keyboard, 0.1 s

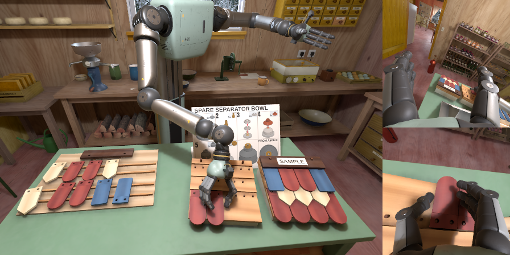R 93 571 415, -10 77 -63, -96 -24 -15, 46, tips 0 -35 145, 23 29 146, 0 29 146, -23 37 147. L 550 112 920, 20 7 -98, -93 -30 -21, 126, tips 0 76 145, 23 -74 147, 0 -74 147, -23 -74 147. Base. Camera 654, 0 54 84, 100 0 0

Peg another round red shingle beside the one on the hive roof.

R> a1 r7 z15 thumb 0 -1 0 index 0 3 0 middle 0 3 0 ring 0 1 0
